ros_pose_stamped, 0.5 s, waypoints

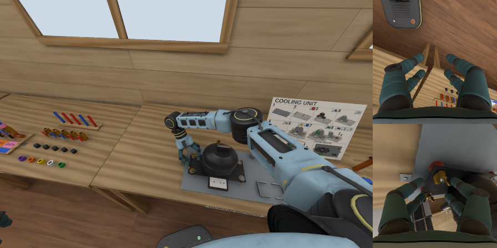R 425 -140 48, -53 -25 -81, 0 -95 30, 48, tips 19 -28 131, 19 37 131, -19 29 131, -19 -29 131. L 268 408 251, 0 0 -100, 0 100 0, 40, tips 18 28 131, 19 -28 131, -19 -28 131, -19 28 131. Base. Camera 131 -22 624, 67 -20 -72, -28 -96 0
right_pose: {position: {x: 0.4247, y: -0.1398, z: 0.0477}, orientation: {x: 0.951, y: -0.041, z: -0.270, w: 0.146}}
right_gripper: {position: 0.0484}
right_thumb: {thumb_x: 0.0185, thumb_y: -0.0281, thumb_z: 0.1313}
right_index: {index_x: 0.0186, index_y: 0.0366, index_z: 0.1315}
right_middle: {middle_x: -0.0186, middle_y: 0.0287, middle_z: 0.1313}
right_ring: {ring_x: -0.0186, ring_y: -0.0286, ring_z: 0.1312}
left_pose: {position: {x: 0.2680, y: 0.4082, z: 0.2508}, orientation: {x: 0.002, y: -1.000, z: 0.002, w: 0.002}}
left_gripper: {position: 0.0398}
left_thumb: {thumb_x: 0.0184, thumb_y: 0.0282, thumb_z: 0.1308}
left_index: {index_x: 0.0186, index_y: -0.0279, index_z: 0.1310}
left_middle: {middle_x: -0.0186, middle_y: -0.0280, middle_z: 0.1309}
left_ring: {ring_x: -0.0186, ring_y: 0.0277, ring_z: 0.1311}
base: {forward: 0.0000, left: 0.0000, turn_left: 0.000}

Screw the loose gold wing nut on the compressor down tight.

right_pose: {position: {x: 0.4320, y: -0.1455, z: 0.0718}, orientation: {x: 0.971, y: 0.100, z: -0.182, w: 0.120}}
right_gripper: {position: 0.0000}
right_thumb: {thumb_x: 0.0185, thumb_y: -0.0080, thumb_z: 0.1243}
right_index: {index_x: 0.0186, index_y: 0.0016, index_z: 0.1186}
right_middle: {middle_x: -0.0186, middle_y: 0.0012, middle_z: 0.1191}
right_ring: {ring_x: -0.0186, ring_y: -0.0008, ring_z: 0.1190}
left_pose: {position: {x: 0.2682, y: 0.4084, z: 0.2507}, orientation: {x: 0.002, y: -1.000, z: 0.002, w: 0.001}}
left_gripper: {position: 0.0403}
left_thumb: {thumb_x: 0.0184, thumb_y: 0.0283, thumb_z: 0.1308}
left_index: {index_x: 0.0186, index_y: -0.0282, index_z: 0.1310}
left_middle: {middle_x: -0.0186, middle_y: -0.0276, middle_z: 0.1311}
left_ring: {ring_x: -0.0186, ring_y: 0.0278, ring_z: 0.1311}
base: {forward: 0.0000, left: -0.0004, turn_left: 0.000}
